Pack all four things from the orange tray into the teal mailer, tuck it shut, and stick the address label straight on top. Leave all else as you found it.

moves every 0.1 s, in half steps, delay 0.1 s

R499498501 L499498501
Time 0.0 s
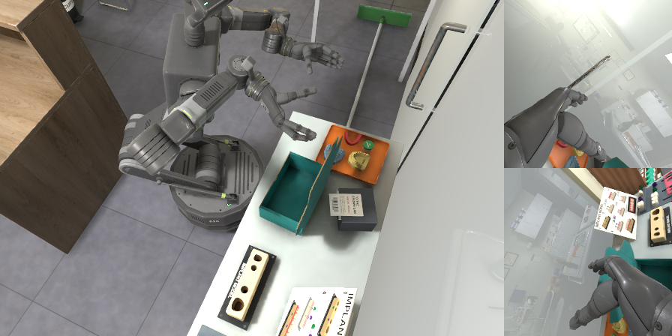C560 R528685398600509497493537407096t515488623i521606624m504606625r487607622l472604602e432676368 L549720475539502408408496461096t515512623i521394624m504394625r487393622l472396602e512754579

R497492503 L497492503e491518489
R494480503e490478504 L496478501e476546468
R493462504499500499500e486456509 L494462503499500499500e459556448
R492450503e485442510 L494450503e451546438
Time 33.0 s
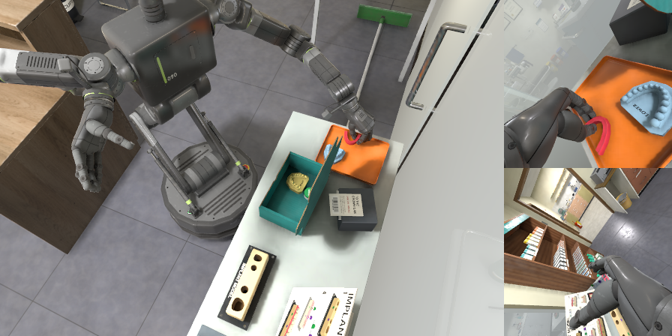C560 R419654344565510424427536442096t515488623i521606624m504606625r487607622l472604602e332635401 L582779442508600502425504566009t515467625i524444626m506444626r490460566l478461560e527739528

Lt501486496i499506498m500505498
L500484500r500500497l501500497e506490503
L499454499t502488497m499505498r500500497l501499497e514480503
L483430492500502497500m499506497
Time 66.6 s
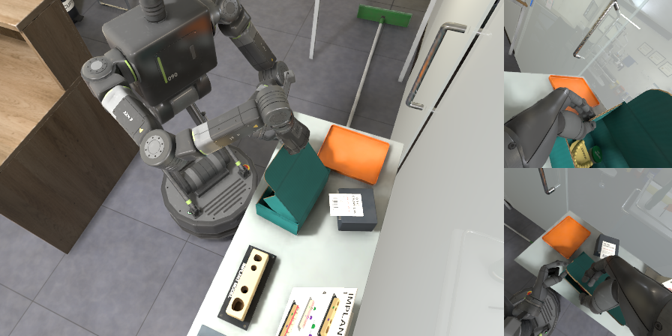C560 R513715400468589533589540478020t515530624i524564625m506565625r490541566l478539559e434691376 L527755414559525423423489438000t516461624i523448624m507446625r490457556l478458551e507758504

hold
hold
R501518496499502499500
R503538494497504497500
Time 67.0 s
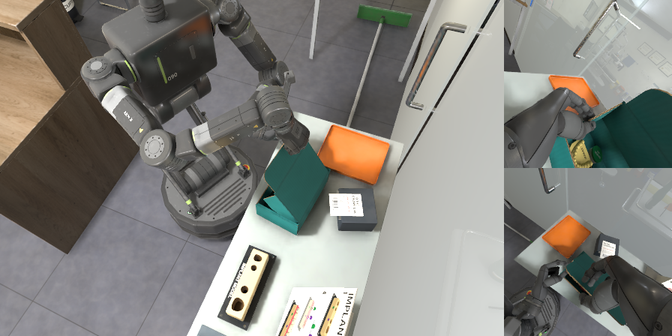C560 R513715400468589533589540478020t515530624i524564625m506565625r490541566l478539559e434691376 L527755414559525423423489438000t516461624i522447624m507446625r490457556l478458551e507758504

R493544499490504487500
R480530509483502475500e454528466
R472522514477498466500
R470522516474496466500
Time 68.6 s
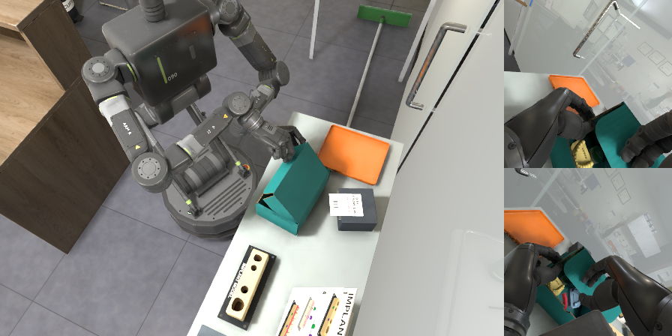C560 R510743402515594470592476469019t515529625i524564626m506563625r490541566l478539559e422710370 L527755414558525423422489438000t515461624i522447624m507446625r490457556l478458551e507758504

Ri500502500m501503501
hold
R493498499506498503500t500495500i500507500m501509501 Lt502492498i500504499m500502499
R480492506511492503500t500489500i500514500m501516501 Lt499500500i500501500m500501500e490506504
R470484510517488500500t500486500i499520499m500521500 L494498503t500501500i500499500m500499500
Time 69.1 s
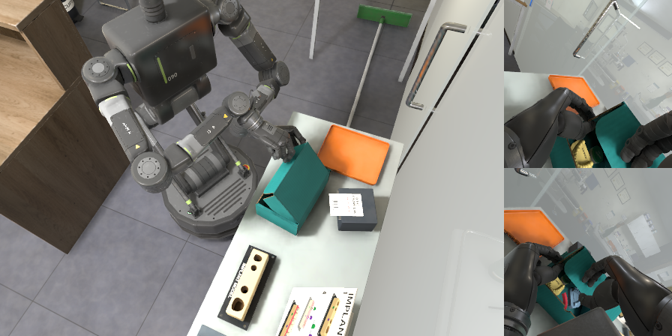C560 R509743402515595471592476469021t515529625i523566625m506564625r490541566l478539559e421709370 L527755414558525423422489438000t515461624i523447624m507446625r490457556l478458551e507758504

R466478512518486496500i500518499m500519499 L493500504t500501500i499498500m500498500e480512506
R475478509515488493500i500514499m500513499 L486496511501502499500t500502499i500498499m500498499e476514516
R486486503508492494500 L473494527504506499500t500503500i500498500m500497500e469520531
R497494500503496497500i500502500m500502500 L481496540508514497500t500508500i500491501m500492500r500501504l500500502e481512557
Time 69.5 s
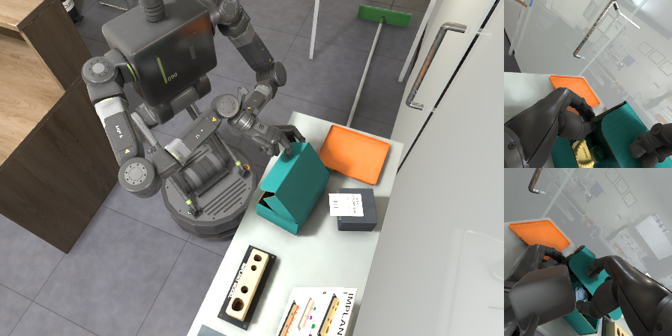C560 R504739405520597483594476475057t515515625i523587624m507587624r490541566l478539559e412709366 L525755415558525422422490439005t515464624i522445624m507443625r490457556l478458551e502761507

R503498500500498497500i501494501m500500501 L509510545514522494500i501492501m500492500l500501503e502500583
R503496500500498497500i501491501m500498501 L534518542518530490500i501493501r500502507l501502506e528480597
R503498500500498497500i500492501m500497501 L543522539520532489500i501497500e547462600
R501498499500498497500m500496501 L543516531520534489500t500501500r500500503l500500503e559448586
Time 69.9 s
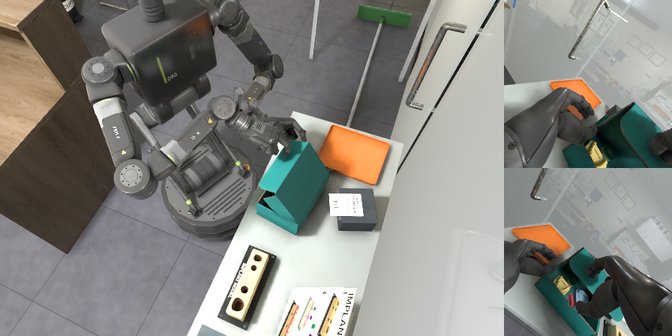C560 R504738405522596484594474476055t515514625i524583625m506586625r490541566l478539559e412709365 L526757422548530418414497449020t515471625i523437625m507435625r490459560l478460554e503761520

R500498500499498496500m500496501 L543510517520532491500r500500502l500500502e561440569
R499498499499498496500m500496501 L544502504521532490500r500500502l500500502
R499498499500496497500 L542492491521532490500
R499500499m500497500 L542486480520534489500r500500502
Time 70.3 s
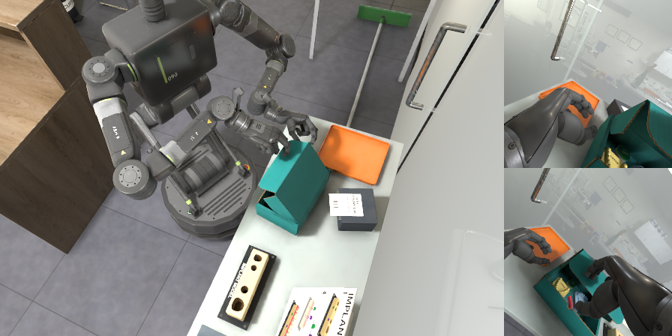C560 R504738405525595483593471478051t515514625i523579625m506582626r490541566l478539559e411710365 L534759426532539413405509470021t515471625i524435625m507435625r490459564l478460558e515750534

L542478466518534490500
R499500499500500500500m500498500 L542474457520532489500
L542468449521532490500e551446483
L539466446521532490500e549446476
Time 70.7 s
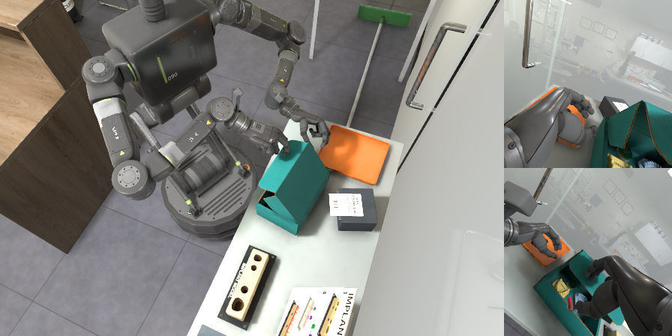C560 R504738405526595484593471479050t515515625i523579625m506580626r490541566l478539559e410710365 L542756420515548414402519493022t515471625i524435625m507435625r490459566l478460559e525739536

Rm500499500 L535464445520534489500e545448474
L526470447520534489500e538452473
L521472450518534490500
L517476455520532491500
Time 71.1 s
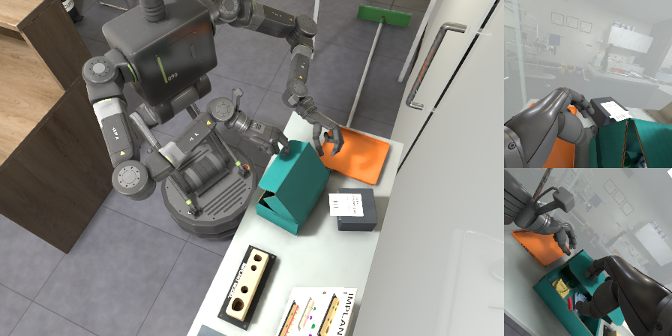C560 R505738405526595484593471479049t515515625i523579625m506579626r490541566l478539559e410710365 L549750408499561421406526522022t515471625i524435625m507435625r490459566l478460559e535727529

L511482457520532491500
L504484462520534489500
L497490466518534490500
L491492469520534491500
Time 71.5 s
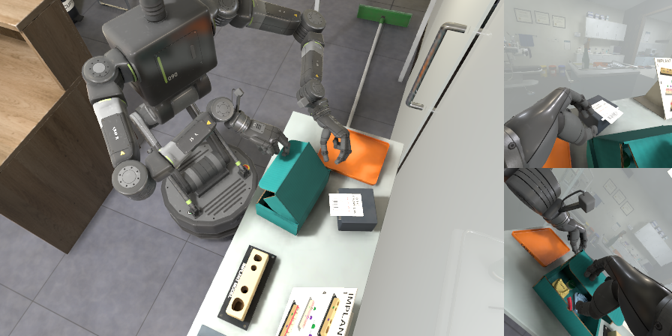C560 R505738405526595484593471479049t515515625i523579625m506579625r490541566l478539559e410710365 L550748400486571431416528546022t515471625i524435625m507435625r490459566l478460559e540718523

Rm499500499 L487496470520534491500
L487494470520534491500
L484496470520534491500
Rm500501501 L487494476515526493500e514446460
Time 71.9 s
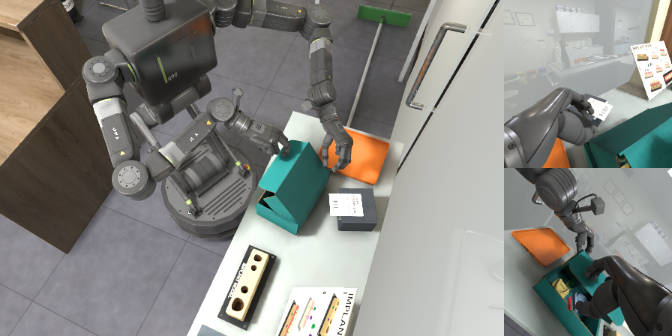C560 R505738405526595484593471479049t515515625i523579625m506579625r490541566l478539559e410710365 L549748396477579443428525565022t515471625i524435625m507435625r490459566l478460559e543710518

Ri501500500m501501501 L491496489508514494500
hold
R499498501
hold
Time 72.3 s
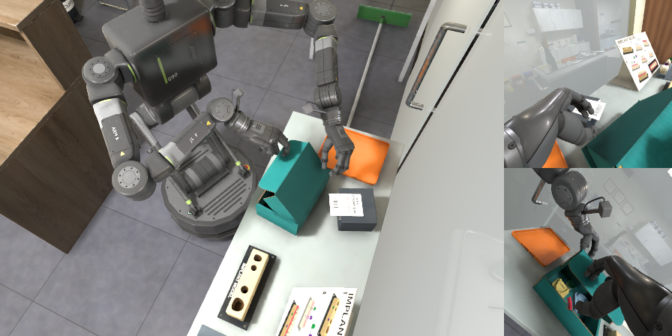C560 R504738404526595484593471479049t515515625i524579625m506579625r490541566l478539559e410710365 L547748393474584452438523575022t515471625i524435625m507435625r490459566l478460559e545703513

hold
Ri499500500
R496504501497500494500 L494502503
R494512503494500489500 L485506507
R492524506491500486500 L480510511500502500500
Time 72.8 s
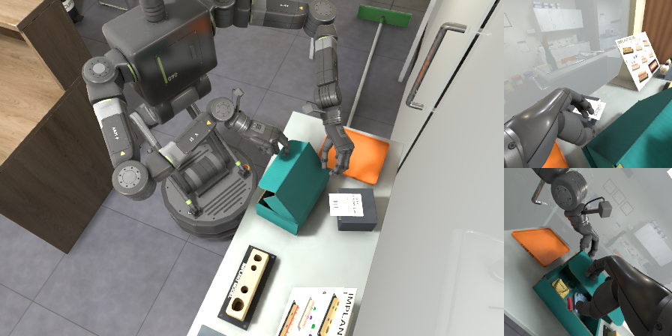C560 R505738405527595483593470479049t515515625i524579625m506579625r490541566l478539559e410710365 L547748393474584452437523574022t515471625i524435625m507435625r490459566l478460559e545703513

R489530506490500485500 L482510510
R487532507491500486500 L487508507
R489534506493500487500 L489504503
R489536506493500487500 L490504504
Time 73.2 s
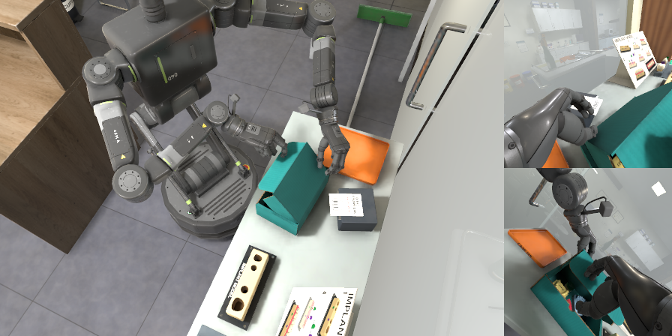C560 R503743405536590477590460481050t515515625i523579625m506580625r490541566l478539559e407716366 L544750395474584452438523575022t515471625i524435625m507435625r490459566l478460559e545705515

R490538504491500486500 L490504504
R494538503491500483500e480536511 L492502506
R497538500489500480500e479538513 L492502503
R503540497486500477500e478542517 L494502503t500501500
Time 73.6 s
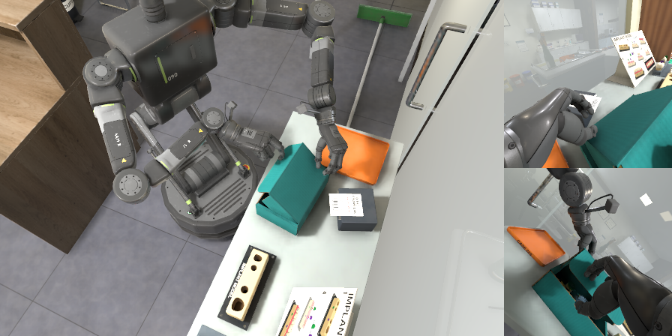C560 R502749406544585472585450484049t515515625i523579625m506579625r490541566l478539559e403724368 L543751396473584452438523575021t515471624i524435625m507435625r490459566l478460559e544706515

R504540496484500473500m500501501e478548520 L494502503
R507538493483500472500e478546523 L494502503
R510538493483500472500m500502501e480544523 L494504503
R510530493486500477500
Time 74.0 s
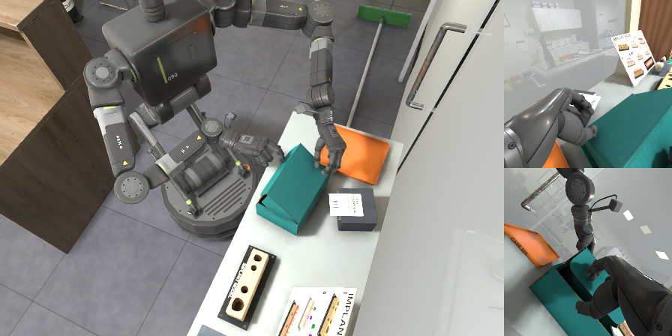C560 R504756405558573464575435490049t515515625i523579625m506579625r490541566l478539559e399732371 L542752396474584452438523575021t515471624i524435625m507435625r490459566l478460559e544707516

R504518496493500487500
L497500500t500503500
R500500497
hold
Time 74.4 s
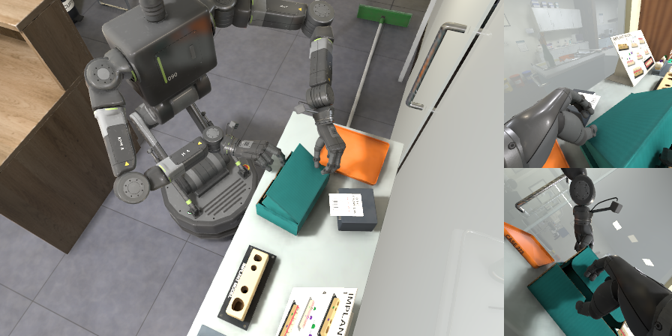C560 R505760405565564460568427494049t515515625i523579625m506579625r490541566l478539559e397737374 L542752397473584452438523575020t515470624i524435625m507435625r490459566l478460559e544707516

R500502497499500499500m500502501 L497500500t499504501
R501514496494500492500 L494504500
R503528494490500485500 L492508500500502497500t499505501
R499538499491500483500 L487512502499508490500
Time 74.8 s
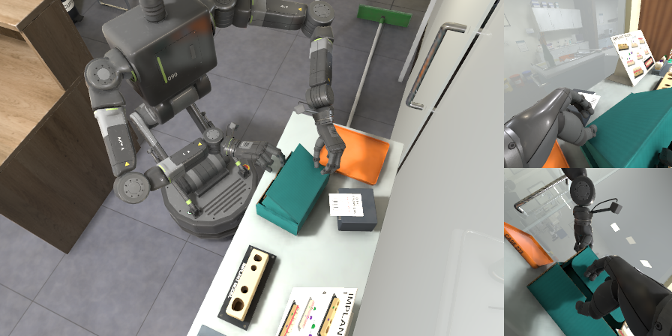C560 R506761404567561458566425496049t515515625i523579625m506579625r490541566l478539559e397737375 L541752397474584452438523575020t515470624i524435625m507435625r490459566l478460559e544707516

R493536501494500489500m500503501 L487512502497514483500t499506501
R493524501 L490510501
R496510499499500499500 L494506500499506493500t499506502
R500500497m500502500 Lt499507502
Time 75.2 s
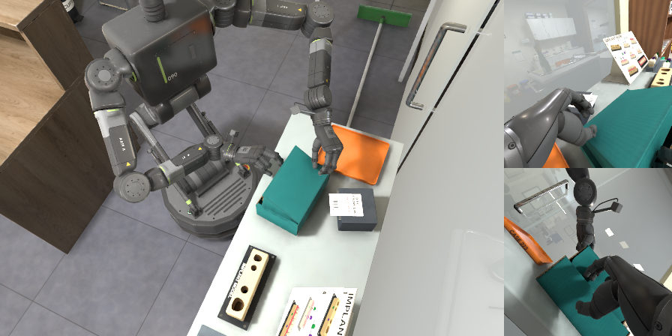C560 R505767405571554456560420499050t515515625i523579625m506580626r490541566l478539559e394743378 L540754397477585452445529578020t515470624i524435625m507435625r490459566l478460559e544708517

L497504500501500499500
hold
Lt499508501
hold
R490484501t500506500i500494500m500495500 L494508500499504496500t499509501
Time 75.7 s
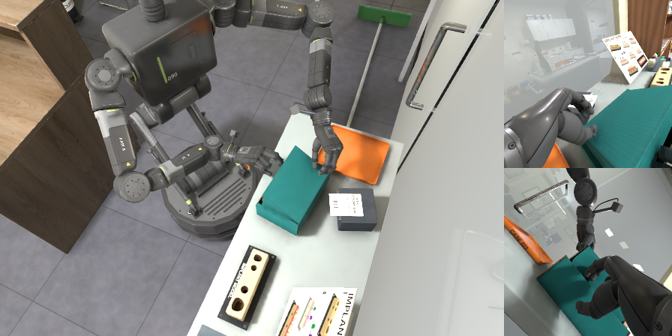C560 R505767405571554456560420499049t515515625i523579625m506579625r490541566l478539559e394743378 L540754397478585453445529579020t515470624i524435625m507435625r490459566l478460559e544708517

R473458510501500501500t500511500i500489500m500489500e489484483 L490512501498510487500
R475430500506496506500t500512500i500488500m500489500e486462466 L487516502498516482500
R494410475511488514500t500501500i500499500m500499500e488430446 L484518502498518479500t498510502
R524408445517484520500t500505498i500497499m500498499r500500499e497406435 L487518502497516480500
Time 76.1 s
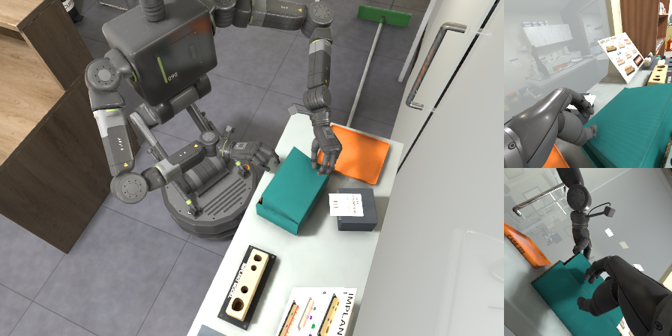C560 R502760406571556457562421499030t515524625i523569626m506569625r490541566l478539559e393740375 L539755397481586453452534581020t516470624i524435625m507435625r490459566l478460559e544708517

R546418430521480524500t500502500i500497500m500498500r500499500e508390438 L489522503497516480500
R564446426521482524500t500504500i500495500m500496500e521398453 L492520503497514483500
R579478426520484522500m500496500e537414471 L492518503497514483500t499510501
R587508431519486521500t500504499i500498499m500498499e554436488 L492516503498510487500
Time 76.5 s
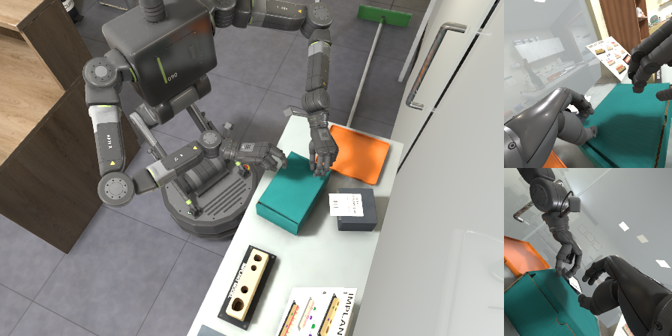C560 R511745392565572475574433497023t515527624i523565625m506567625r490540566l478539559e396716363 L537758397487587452467542585022t515472625i524435625m507435625r490459566l478460559e543709517

R590526434517488520500t501510498i500495499m500496499r500501498l501500498e566452501 L494514503t499509501
R591536438514488517500t500501500i500499500m500500501r500501500l501500500e574460511 L496498504501504496500
R591544438514490517500t500504499i500498500m500498500r500500499l501500500e586460521 L494478506500506494500
R584544443513492515500t499496501i500502501m500501501r500500501l500500502e592458529 L490464513498510487500
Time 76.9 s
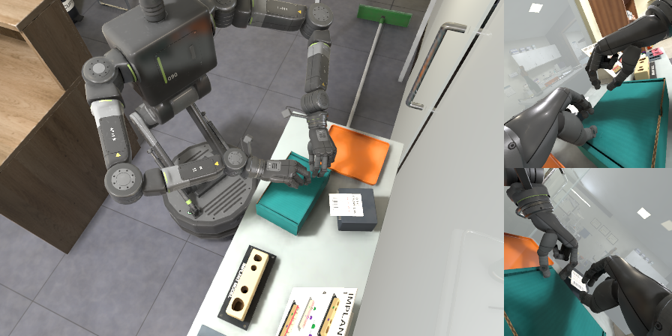C560 R529751380557582489582443497015t516533623i523562625m506564625r490541565l479539558e410707364 L537758398490588453473543586024t515473625i524435625m507435625r490459566l478460559e544708518

R576540448511492514500l500500501 L485460519496516479500t500501500
R553526463507494510500 L480470523496522473500t501494499
R528512480 L479476524494524472500t501493499
R506502494501500501500 L483482520496520476500t501494499
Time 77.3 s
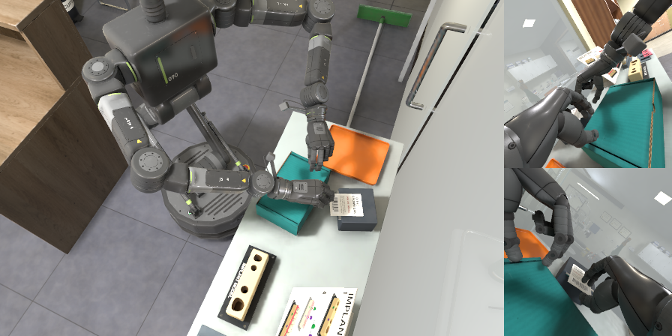C560 R542758371550586498586450497018t515530624i523564626m506564625r490540566l479539560e423701369 L535753401496587451487548587028t514478625i524435625m507435625r490459566l478460559e544704521

Rt500499500 L487488510
hold
hold
hold
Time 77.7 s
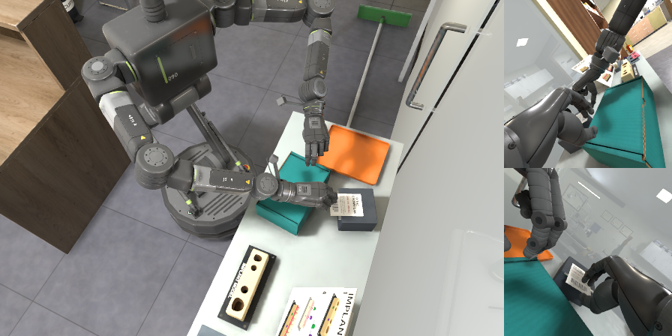C560 R543758370550587498587450497019t515530624i523564626m506564625r490540566l479539560e425700370 L533751403500586450500550586022t515472624i524435625m507435625r490459566l478460559e544702523

R494504494500500486500
R491510483500500472500
R497522475498502473500 L497498500
R514526480498502482500
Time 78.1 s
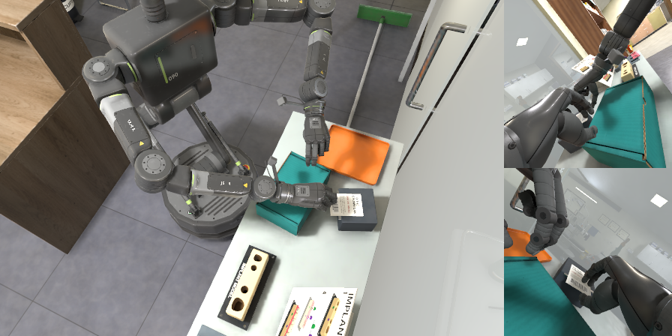C560 R543759370556582499582443497020t515529624i523564626m506564625r490540566l479539560e421710370 L533751403500586450499550586022t515472624i524435625m507435625r490459566l478460559e545702523

R530526493
R531526500
R528512500
R520504500
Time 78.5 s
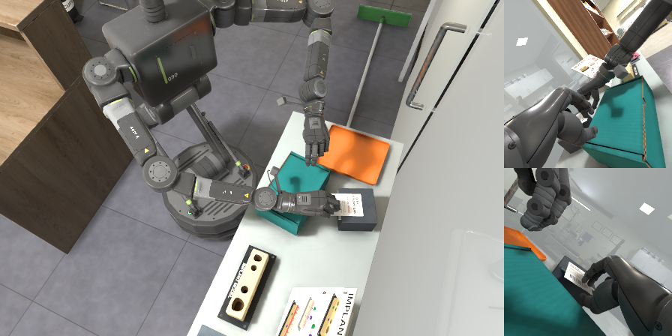C560 R548764367563578498578437497020t515529624i523564626m506564625r490540566l479539560e424721377 L533751403500587450499550587022t515472624i524435625m507435625r490459566l478460559e544702523

R510498499
R503498500
hold
hold
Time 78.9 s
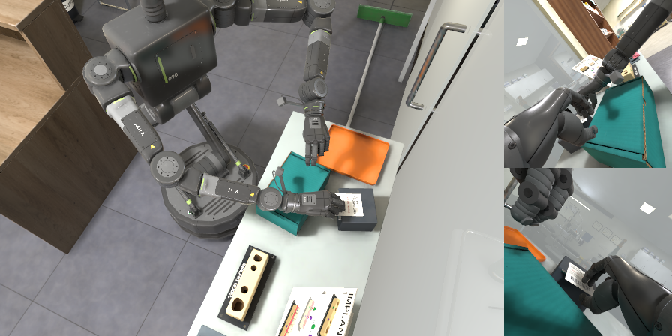C560 R551765367563578497578437497020t515529624i523564626m506565625r490540566l479539560e428721379 L533751403500587450499550587022t515472624i524435625m507435625r490459566l478460559e545702523

R497496500t500504500i500494500
hold
R496494499t500504500i500499499
R494494500t500504500i500501499
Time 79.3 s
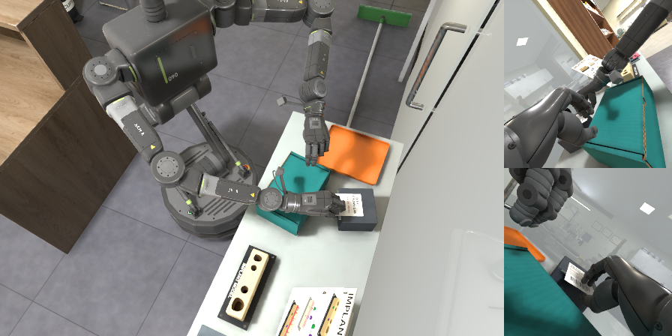C560 R551764367563578497578437497016t515532624i524561626m506565625r490540566l479539560e428721379 L533751403500587450499550587022t515472624i524435625m507435625r490459566l478460559e544702523

Rt500504500
R496492501t500504500
Rt500504500
R496492499t500504500
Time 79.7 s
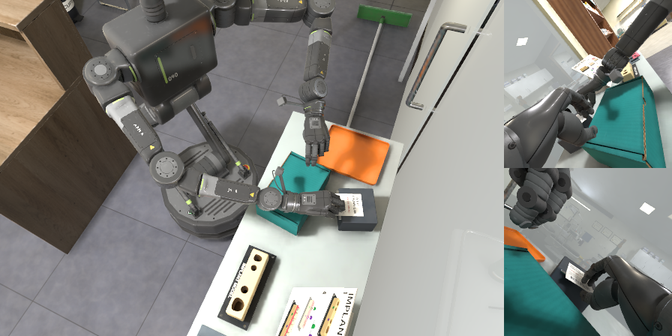C560 R550764367563578497578437497012t515536624i524562625m506565625r490540566l479539560e427720379 L533751403500587450499550587022t515472624i524435625m507435625r490459566l478460559e545702523

R496492499t500504500
R499486499t500504500
R508472500t500501500m500499500
R517454500t500504498i500497499m500496499r500500499l500500499
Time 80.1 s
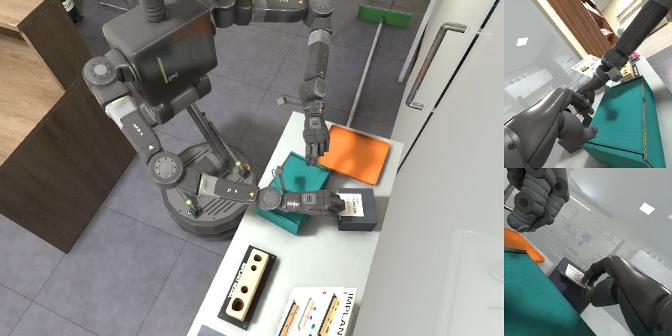C560 R550763367563578498578437497007t515541624i524562625m506565625r490540566l479539560e427719378 L533751403500587450499550587022t515472624i524435625m507435625r490459566l478460559e544702523

R518438501t500502500i500498500m500498500r500500501l501500500
R511430500i500496500m500495500r500500501l500500501
R489428509499506496500l500500501
R463436520499514493500i500496500m500495500
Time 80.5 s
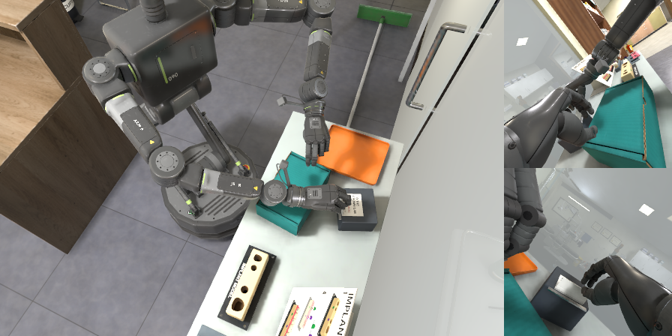C560 R554752367563578497578437497002t515543624i524560625m506561625r490540566l479539560e430711376 L533751403500587450499550587022t515472624i524435625m507435625r490459566l478460559e544702523

R432460534497522489500i500496500m500495500e418556467
R413482543496530484500i500496500m500495500e409596487
R401496546494534480500i500495500m500495500
R400496547494536480500t500499500m500498500 L501498499
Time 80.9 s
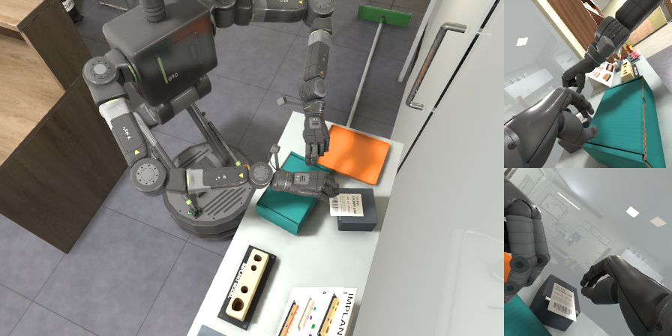C560 R543744372567573487572432488000t515543624i524555625m506555625r490540567l479539560e416718370 L533751403500587450499550587022t515472624i524435625m507435625r490459566l478460559e545702523

R400500547494536480500t500505498i499498499m500498498r500500499l500500499 L514496491
R403502547494534480500t501508497i499498498m500497498r500500497l501500497e441584540 L527496481
R411504545496532482500i499498499e451570541 L534496477
R423502539496528484500t500504499i500499500m500498500r500500497l501500497e462556538 L532496476
